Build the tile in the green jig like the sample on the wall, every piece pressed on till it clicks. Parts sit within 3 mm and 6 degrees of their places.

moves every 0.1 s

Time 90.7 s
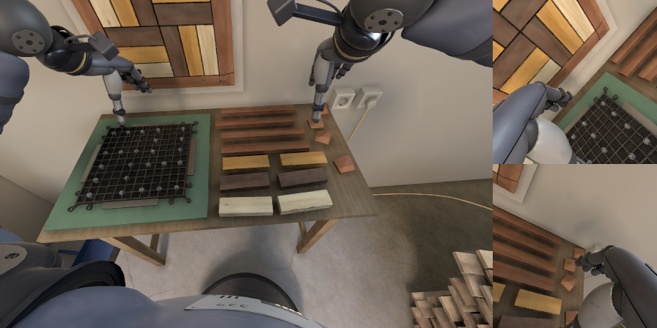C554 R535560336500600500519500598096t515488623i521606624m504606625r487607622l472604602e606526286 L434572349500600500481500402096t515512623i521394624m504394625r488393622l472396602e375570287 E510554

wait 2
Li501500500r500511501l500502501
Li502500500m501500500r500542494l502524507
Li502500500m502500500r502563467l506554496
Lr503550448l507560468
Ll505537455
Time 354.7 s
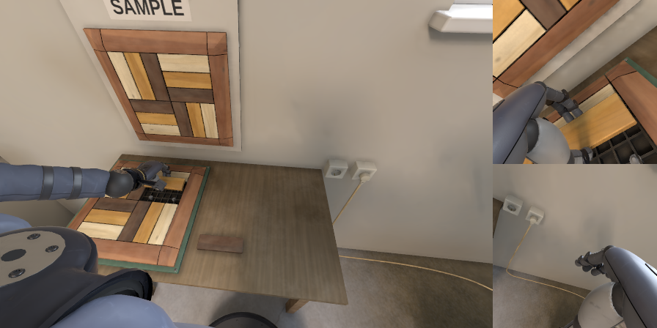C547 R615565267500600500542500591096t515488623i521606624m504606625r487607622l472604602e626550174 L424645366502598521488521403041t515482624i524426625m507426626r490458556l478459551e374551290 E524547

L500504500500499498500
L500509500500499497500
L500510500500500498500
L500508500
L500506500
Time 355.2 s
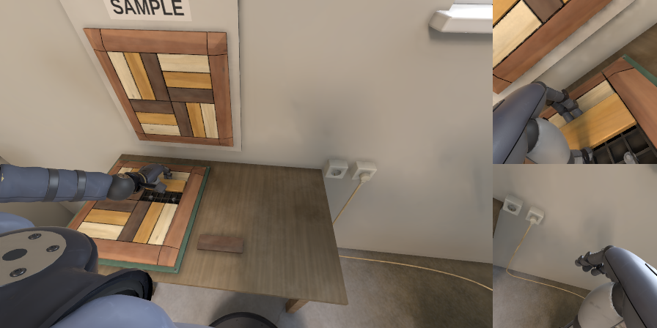C547 R615565267500600500542500591096t515488623i521606624m504606625r487607622l472604602e626550174 L424649366505598521489521403041t515482624i524426625m507426626r490458556l478459551e375552292 E524547

L500506500t502477495i499511498m499511497r500499500
Lt501492499i500504499m500504499
Lt500501500i500499500m500499500r500501500
Lt500502500i500498500m500498500r500501500
Lt500503500i500497500m500497500
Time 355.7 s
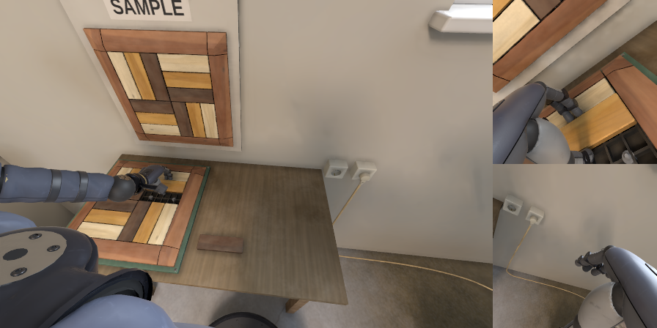C547 R615565267500600500542500591096t515488623i521606624m504606625r487607622l472604602e626550174 L424650366505598521489521403045t515484625i524424626m507424626r490458556l478459551e375553293 E524547

Lt500504500i500496500m500496500
Lt500505500i500496500m500496500r500500503l500500503
Lr500501504l500501503
Lr500501507l501502506
Ll500501503
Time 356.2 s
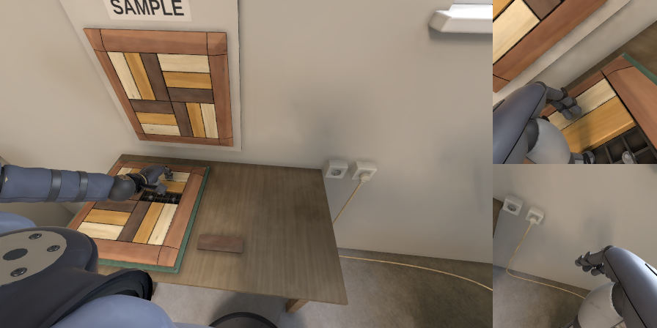C547 R615565267500600500542500591096t515488623i521606624m504606625r487607622l472604602e626550174 L424650366505598521489521403052t515487624i524420626m507419626r490460562l479460556e375553293 E524547

L499499500r500500504l500500503
L500490504l500500502
L501482509t500500499r500500502
L503487518501500502500t500499500
L503498523t500498500m500500499l501500501
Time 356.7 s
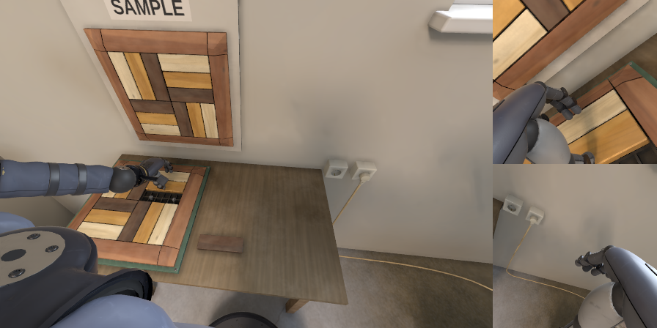C547 R615565267500600500542500591096t515488623i521606624m504606625r487607622l472604602e626550174 L424645371503598522489522403053t515488624i524420626m507419626r490460566l478460558e375552293 E524547

L503508518500500502500
L501514507l500500501
L500517500
L498521499
L498521501
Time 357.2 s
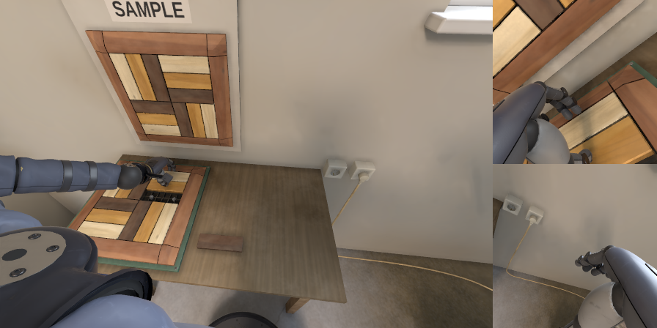C546 R615566268500600501542499591096t515488623i521606624m504606625r487607622l472604602e625550176 L424648376502598521489521403049t514484623i524420626m507419625r490460566l478461559e376556299 E524547

hold
Lt502504502
Lt502505503
L498517503t503506503
L498508503t503507503
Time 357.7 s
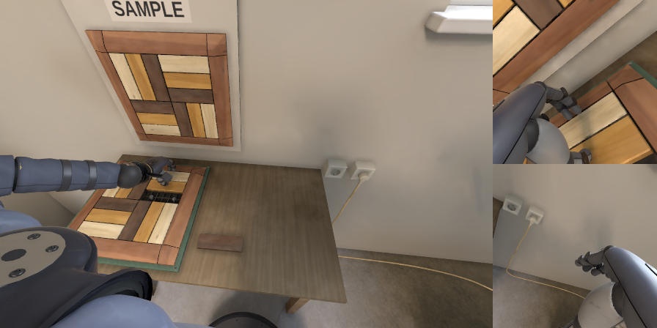C546 R615566267500600501542500591096t515488623i521606624m504606625r487607622l472604602e625550176 L425648375503598520488520403048t513483624i524420626m507419625r490460566l478461559e376555298 E524547

L499498502t504508502
L508492494t504509501
L520489481500500500500
L532490470499500500500t499499499
L539495464498499500500t498497499
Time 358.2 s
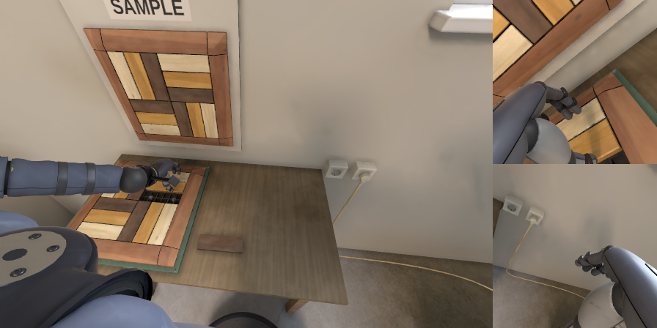C547 R615565267500600500542500591096t515488623i521606624m504606625r487607622l472604602e626550175 L435644365502598518489519402055t517490625i524420626m507419625r490460566l478461559e376554295 E524547

L541499463497499500500t498496499
L541501464496500501500
L541501464496500501500
L542501463497500500500e515515523
L542500462497500500500e520518526
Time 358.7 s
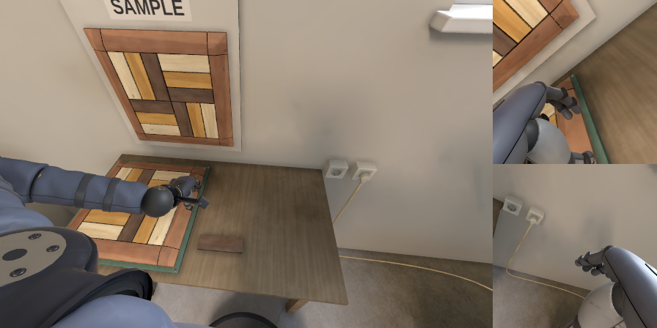C547 R615565267500600500542500591096t515488623i521606624m504606625r487607622l472604602e626550174 L457644344502599513489513401052t515487625i524420626m507419625r490460566l478461559e381560303 E524547

L542499464496500500500e525521528
L541501463496500501500e529525530
L541501463496500501500e536529531
L541501463496500500500e542531529
L541501464496499500500
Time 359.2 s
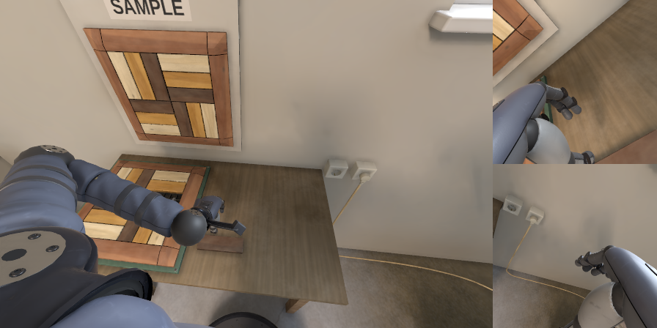C547 R615565267500600500542500591096t515488623i521606624m504606625r487607622l472604602e626550174 L479644324501600506490506401052t515487625i524420626m507419625r490460566l478461559e399574318 E524547

L538503465497499501500
L534506469497500501500
L523512479
L512515489499500500500e519514502
L504511496
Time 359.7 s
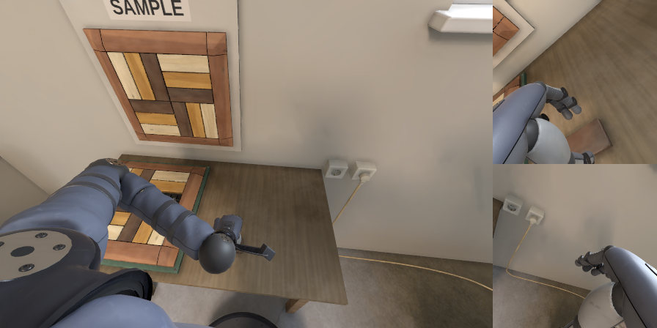C547 R615566267500600500542500591096t515488623i521606624m504606625r487607622l472604602e626550174 L492649312500600502490502401052t515487625i524420626m507419625r490460566l478461559e419589324 E524547

hold
hold
hold
L500510499500501500500
L500519499
L499519499499501500500
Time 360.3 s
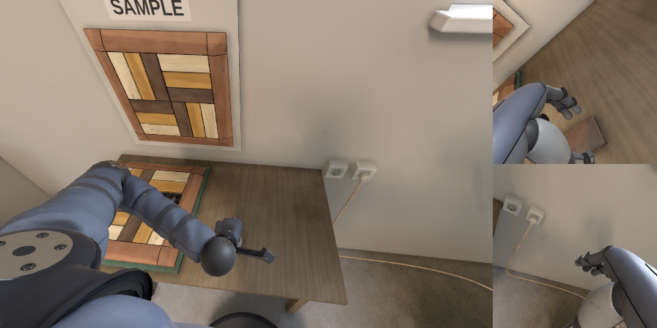C547 R615566267500600500542500591096t515488623i521606624m504606625r487607622l472604602e626550174 L492654311500600502489502401052t515487625i524420626m507419625r490460566l478461559e419591323 E524547

L499514499
L500508500
L500503500
hold
Lt500496500i500505500m500504501
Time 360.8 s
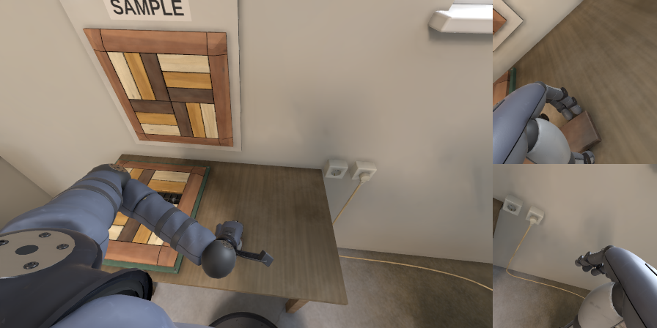C547 R615566267500600500542500591096t515488623i521606624m504606625r487607622l472604602e626550174 L492658311500600502489502401052t515487625i524420626m507420625r490460566l478461559e419592322 E524547

Lt500489500i500512500m500512501
L500501500t500489500i500512500m500512500
Lt500497499i499501499m500501499
Lt501484496i499504498m499503497r500500498l501500498
Lt502473493i498509497m499508496r500500497
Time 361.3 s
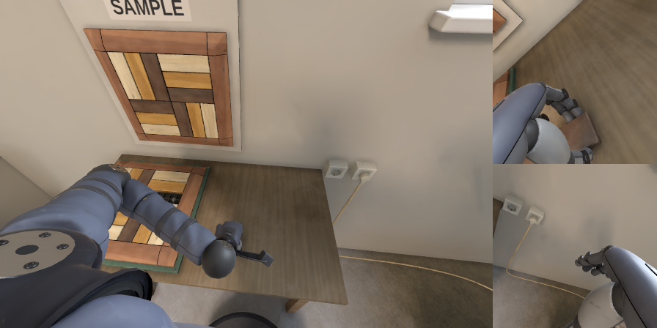C547 R615566267500600500542500591096t515488623i521606624m504606625r487607622l472604602e626550174 L492658311500600501489501401042t515482624i524425625m506424625r490460565l479461558e419592322 E524547

L500498500t502472493i498513497m499512496r500500497l501500497
L500489500t502473493i498516497m500515496r500500497
L499480501r500500497l500500498e499491505
L496474503i499516497r500500497l500500498e495486506
L491473507t503472492r500500497l500499498e487482504
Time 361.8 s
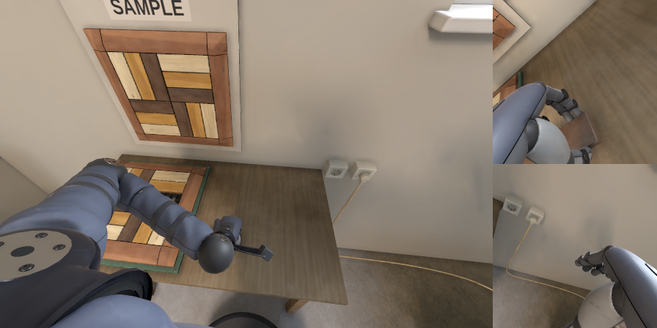C547 R615566267500600500542500591096t515488623i521606624m504606625r487607622l472604602e626550174 L490649312500600501489501401041t515482624i523426625m506425625r490460560l479460555e418589324 E524547

L480477514500500499500e472476496
L470485521r500499497l500499498e458468490
L462492526e450464481
L459497528500500499500e450463474
L458500529r499499499l500499498
